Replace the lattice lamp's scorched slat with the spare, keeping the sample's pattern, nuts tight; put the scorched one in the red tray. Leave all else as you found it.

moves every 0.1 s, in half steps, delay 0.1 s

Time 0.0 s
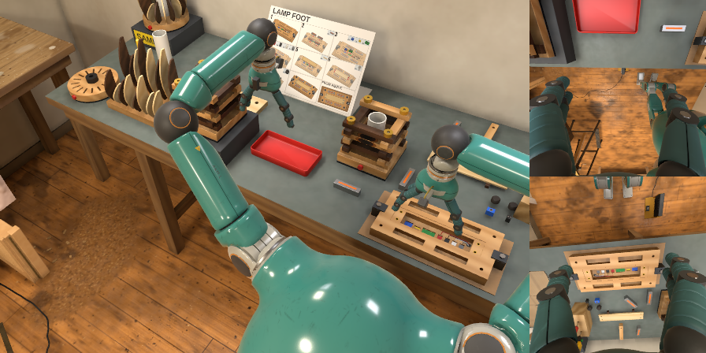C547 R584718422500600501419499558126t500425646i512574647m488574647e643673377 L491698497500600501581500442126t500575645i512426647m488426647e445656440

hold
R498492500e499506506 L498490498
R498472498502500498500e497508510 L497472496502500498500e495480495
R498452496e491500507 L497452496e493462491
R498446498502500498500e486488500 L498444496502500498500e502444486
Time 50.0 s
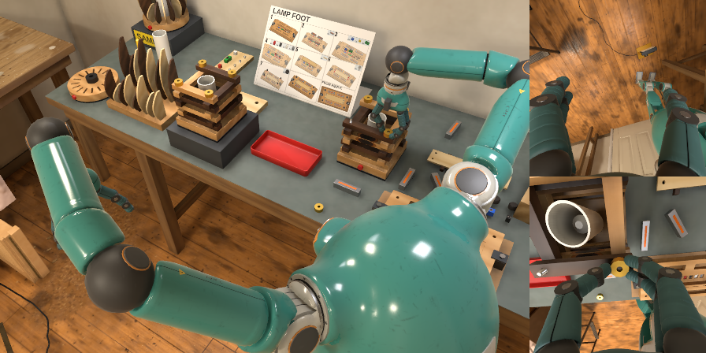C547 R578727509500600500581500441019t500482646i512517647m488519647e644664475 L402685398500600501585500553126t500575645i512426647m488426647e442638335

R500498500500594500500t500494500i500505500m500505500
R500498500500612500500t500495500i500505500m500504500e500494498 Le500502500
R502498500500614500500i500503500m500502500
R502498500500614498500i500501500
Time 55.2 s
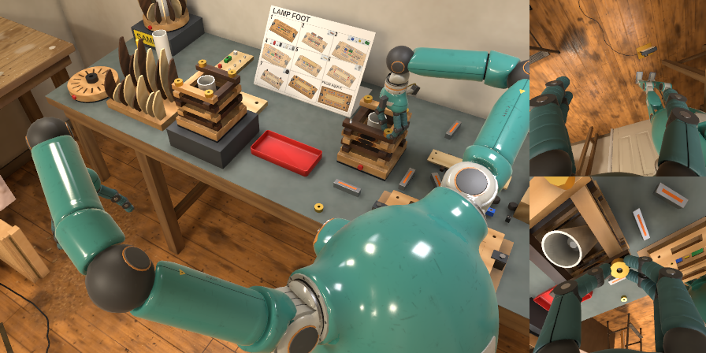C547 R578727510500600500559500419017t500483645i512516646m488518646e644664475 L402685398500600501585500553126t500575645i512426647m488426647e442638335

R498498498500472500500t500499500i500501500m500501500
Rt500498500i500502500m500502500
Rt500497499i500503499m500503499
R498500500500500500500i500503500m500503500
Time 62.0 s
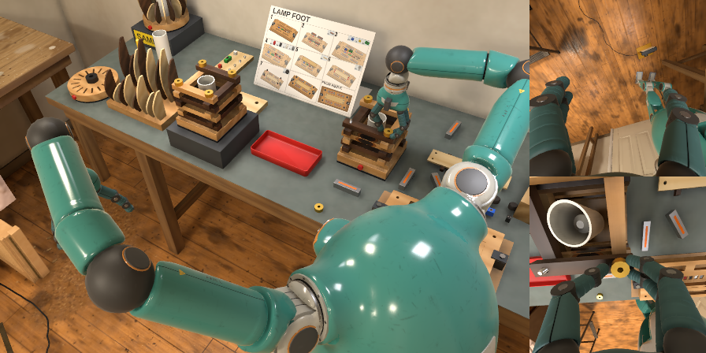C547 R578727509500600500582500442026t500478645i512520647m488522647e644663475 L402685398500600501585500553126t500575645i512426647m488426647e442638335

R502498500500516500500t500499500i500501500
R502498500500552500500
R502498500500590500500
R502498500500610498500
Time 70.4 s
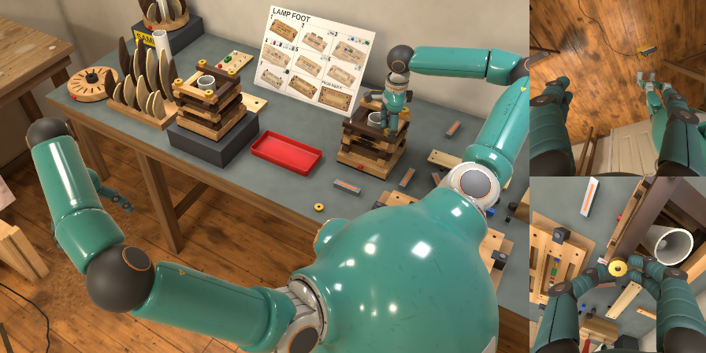C547 R578726509500600500514500599029t500476645i512523646m488523646e644661473 L402685398500600501585500553126t500575645i512426647m488426647e442638335

R500502502500616498500
R500502502500612500500t500502500i500498500m500497500
R500502500502578500500t500511500i500489500m500489500e498494498
R500502500500538500500m500489500
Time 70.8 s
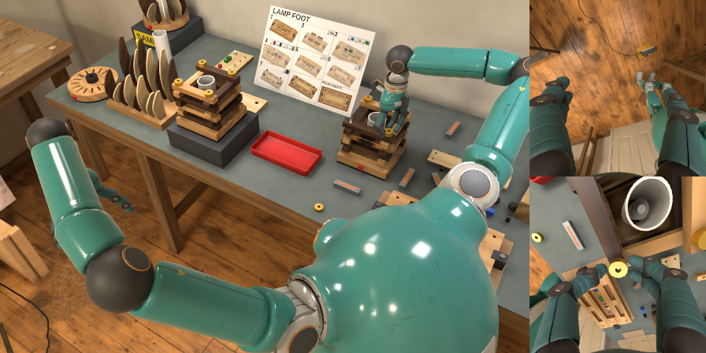C547 R578726509500600500584500555029t500477645i512522646m488522646e644661474 L402685398500600501585500553126t500575645i512426647m488426647e442638335

R498500500500510500500t500501500i500501500m500500499
R500502500500492500500t500505497i500498498m500497498
R500502500500452500500t500513494i500492496m500491496
R502500500500412500500t500517492i500488495m500487495
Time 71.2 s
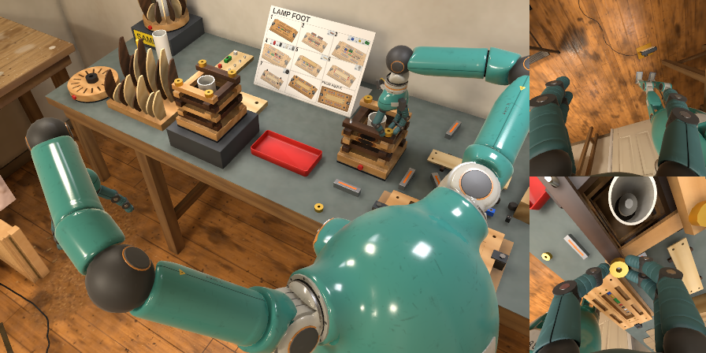C547 R578726509500600500590500543020t500481645i512518646m488518646e643660473 L402685398500600501585500553126t500575645i512426647m488426647e443638335

R502498500500390500500t500515493
R502498500500384500500t500517493i500488496m500486495
R502498500500382502500e500500498
R502498502500382502500
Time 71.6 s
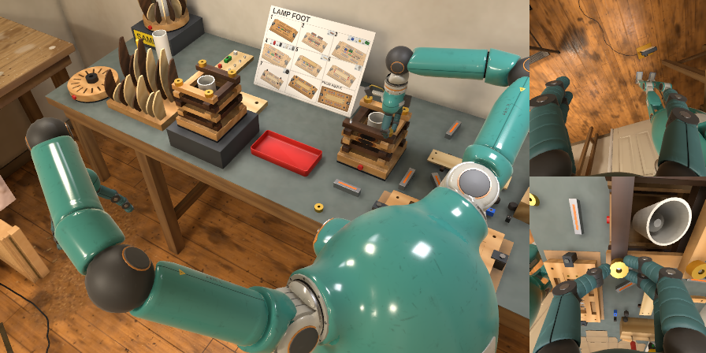C547 R578727509500600500538500593016t500483644i512516645m488516646e644661474 L402685398500600501585500553126t500575645i512426647m488426647e443638335

R502498502500382500500
R502498502500384500500
R502498502500384500500e500498498
R502498504500382502500
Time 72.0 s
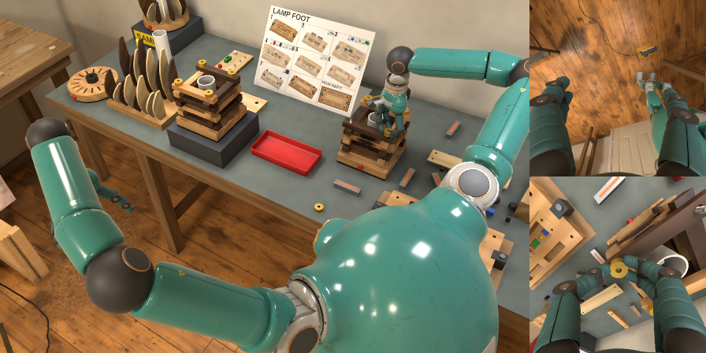C547 R578727508500600500453500589016t500482645i512515645m488515646e644662474 L402685398500600501585500553126t500575645i512426647m488426647e442638335

R502498504498382502500
R502498504500384500500
R500498504500384500500
R500498504500384500500e498498500
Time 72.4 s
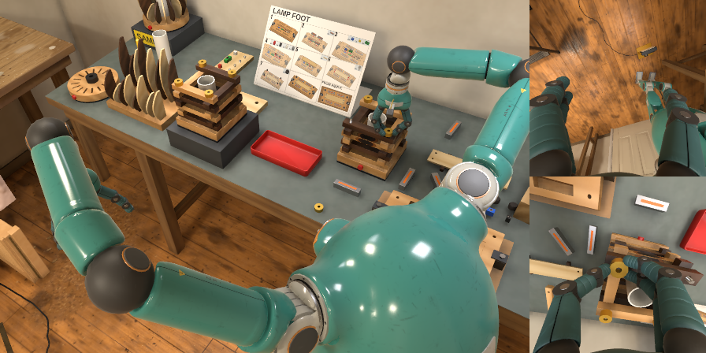C547 R579727509500600500402500521016t500482645i512515645m488515646e644662474 L402685398500600501585500553126t500575645i512426647m488426647e442638335

R500498504500384502500
R498498504500382502500
R498498504500384500500
R498498504500382500500
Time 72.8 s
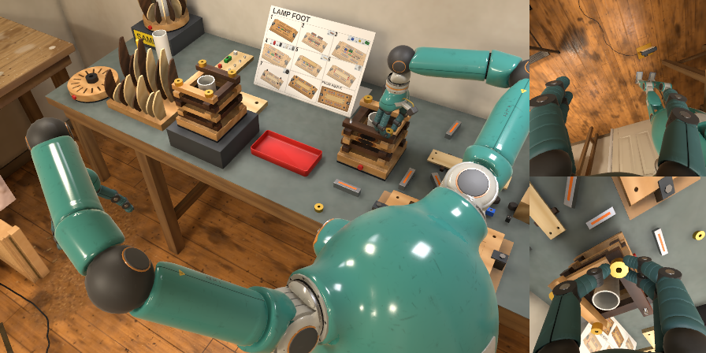C547 R579726509500600500421500439016t500483645i512515645m488516646e645663474 L402685398500600501585500553126t500575645i512426647m488426647e442638335

R496498503500382500500e496498502
R496498502500382502500
R496498502500384502500
R498500502500384502500
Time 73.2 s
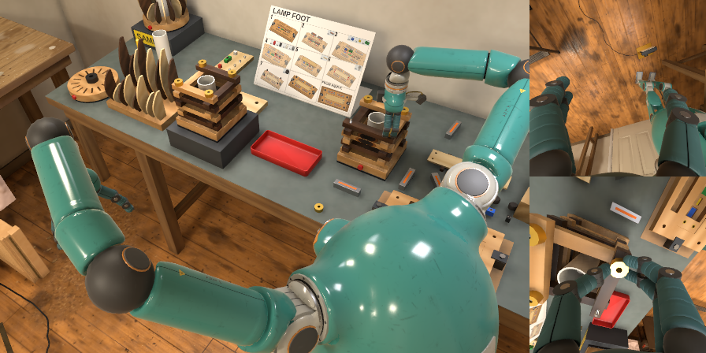C547 R579726509500600500496500400016t500483645i512516646m488516646e644663474 L402685398500600501585500553126t500575645i512426647m488426647e442638335

R498500500500384500500e498498500
R498498500500388500500
R498496500500426500500
R500496500500472500500
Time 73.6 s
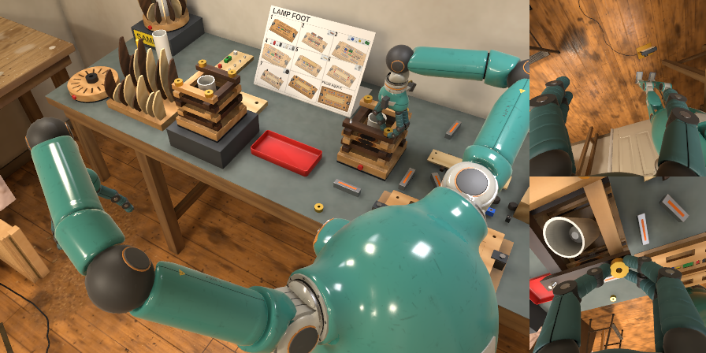C547 R578726509500600500573500431016t500483645i512516646m488516646e644663474 L402685398500600501585500553126t500575645i512426647m488426647e442638335

R500496500
hold
hold
R500484500
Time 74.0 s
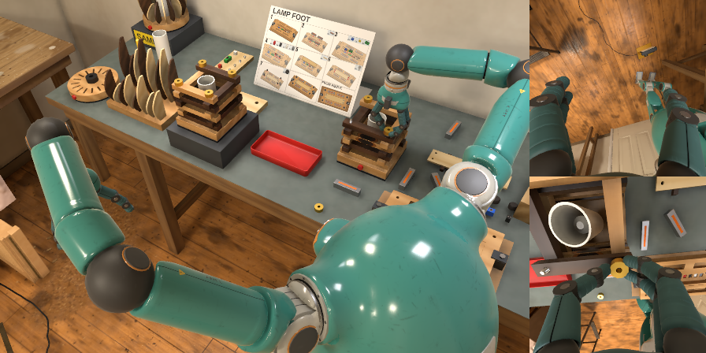C547 R578726509500600500581500441016t500483645i512515646m488516646e644663474 L402685398500600501585500553126t500575645i512426647m488426647e442638335

R498470500
R496460498500502500500
R489458493500510500500
R464468478500532500500
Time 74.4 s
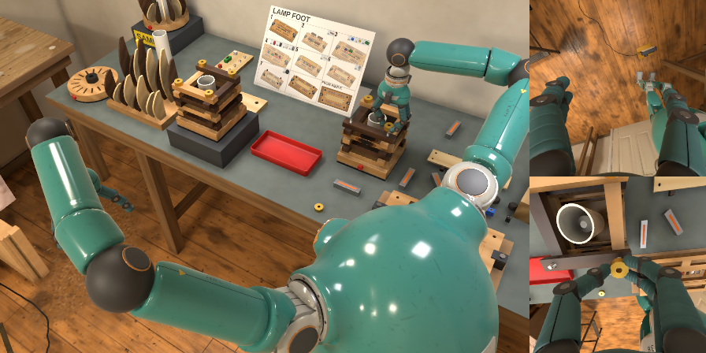C547 R578720509500600500580500440016t500483645i512515646m488516646e644662474 L402685398500600501585500553126t500575645i512426647m488426647e442638335

R440480461500556500500
R429492453500578500500e457480521
R425496451500592500500e451474520 Le498502500
R426498449500600500500e445474520
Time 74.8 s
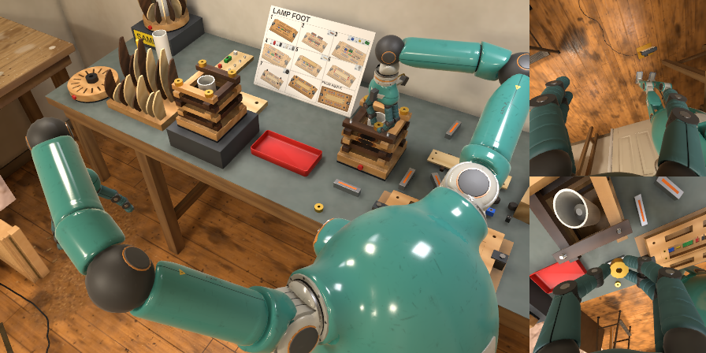C547 R567715502500600500552500415016t500483645i512515646m488516646e638659477 L402685398500600501585500553126t500575645i512426647m488426647e443638335

R425504451500602500500e441478521
R425502451500602500500e438476517
R426510449500604500500e430476516
R433530456500606500500e436484514
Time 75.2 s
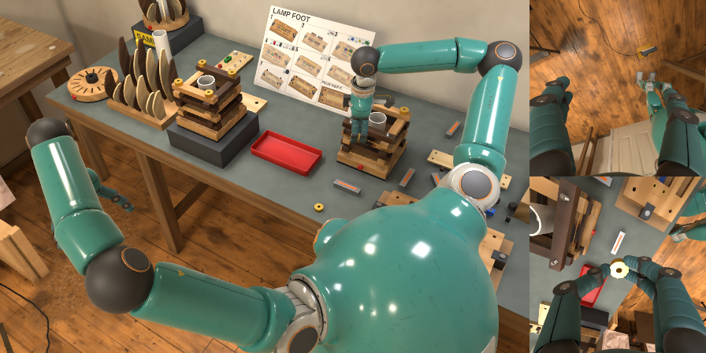C547 R551716491500600500480500402016t500483645i512515646m488516646e625654481 L402685398500600501585500553126t500575645i512426647m488426647e442638335

R446556463500606500500e438494515
R466576478500606500500e454506515
R485584490500606500500e470516515
R497590496500606502500e478520514
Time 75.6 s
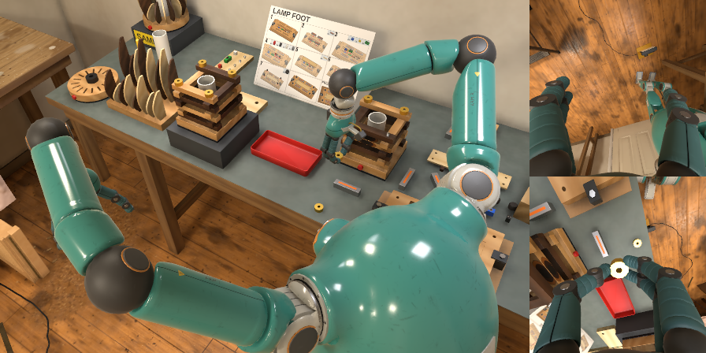C547 R539727483501600500417501445016t500483645i512515646m488516646e611652484 L402685398500600501585500553126t500575645i512426647m488426647e442638335

R500594498502606502500e476522513
R500594498502602500500e474524515
R500590500502598500500e472528515
R502590500500576500500e472534517
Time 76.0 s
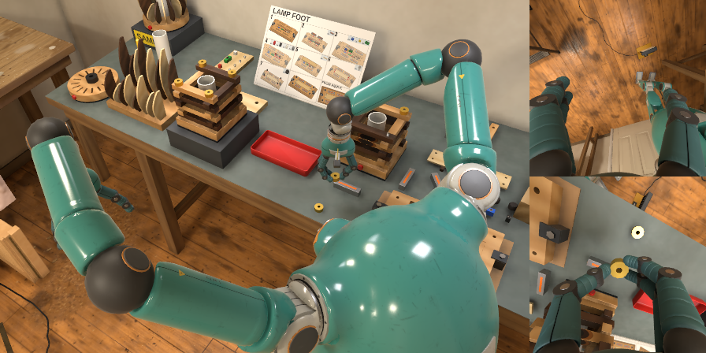C547 R538747482500600500402500519016t500483645i512515646m488516646e605657487 L402685398500600501585500553126t500575645i512426647m488426647e442638335

R502584500500550500500
R502568500500526500500
R500544500
R500530500
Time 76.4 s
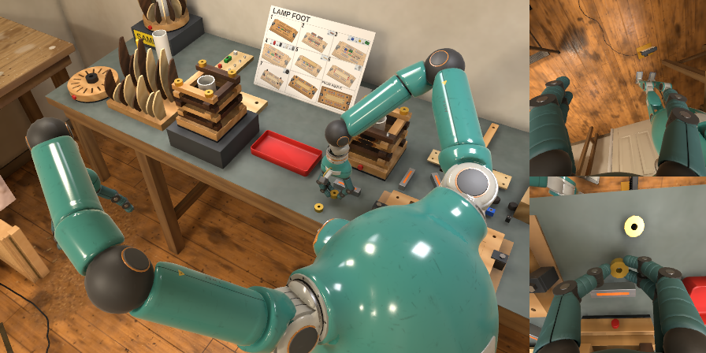C547 R538764482500600500418500557016t500483645i512515646m488516646e599665491 L402685398500600501585500553126t500575645i512426647m488426647e442638335

R500520500
R500510500
R500504500
hold
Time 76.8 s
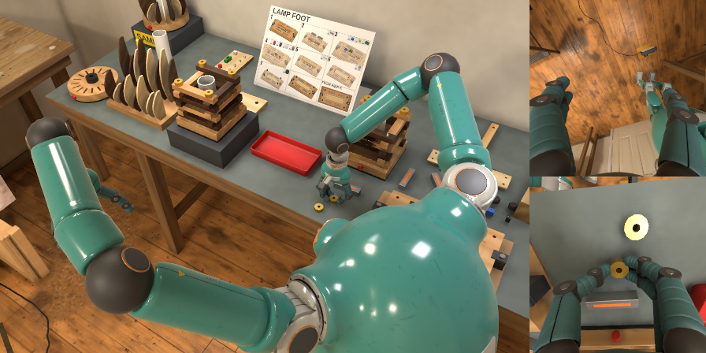C547 R538769482500600500418500557016t500483645i512515646m488516646e598667492 L402685398500600501585500553126t500575645i512426647m488426647e442638335

hold
R500504500
hold
R500506500
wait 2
Rt500509497i500495499m500493498
R500504500t500499500i500499500m500499500
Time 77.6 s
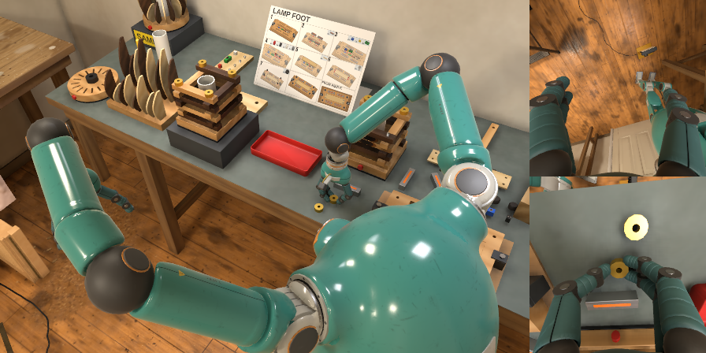C547 R538769482500600500418500557016t500483645i512515645m488516646e598667492 L402685398500600501585500553126t500575645i512426647m488426647e442638335

Rt500498500i500501500m500501500
Rt500498500i500503500m500503500
Rt500497500i500504500m500504500
Rt500493500i500509500m500509500
Rt500491501i500510501m500510501
